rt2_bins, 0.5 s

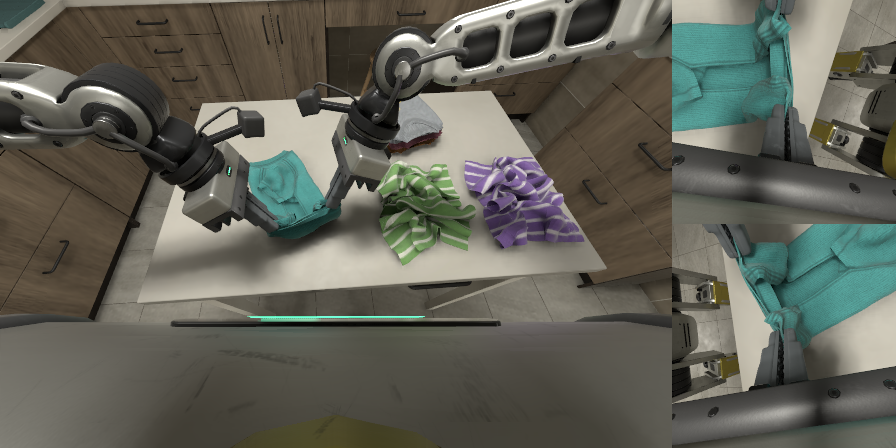R 324 5 947, -23 38 -90, 97 17 -18, 3. L 278 109 946, -9 -43 -90, -97 -17 18, 3. Base. Head 0 62. Camera 104 0 1268, 47 0 -88, 0 -100 0

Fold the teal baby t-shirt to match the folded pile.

0 156 142 147 126 134 143 254 152 141 148 126 135 142 252 128 128 128 128 128
